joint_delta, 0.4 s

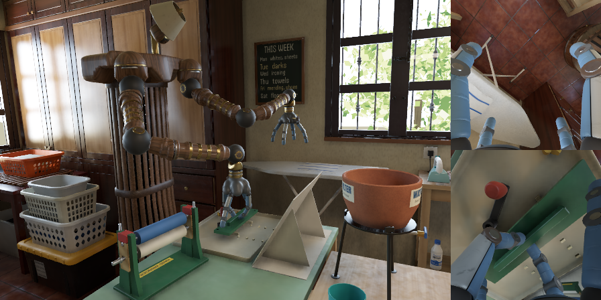R joints 50 63 -104 98 61 -80 52, 641 -211 63, 0 0 -100, 100 3 0, 9, tips 0 -14 176, 134 0 168, 0 14 176, -135 0 166. L joints -14 66 75 100 -67 -108 13, 608 565 298, 0 0 -100, 4 -100 0, 195, tips 0 110 179, 110 0 179, 0 -110 179, -110 0 179. Torso joints 520. Base. Camera 1314 -1426 596, -50 85 -17, 86 51 -4

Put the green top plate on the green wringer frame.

R517561559584567427527491t500524483i493500505m500463471r513500508 B500500500
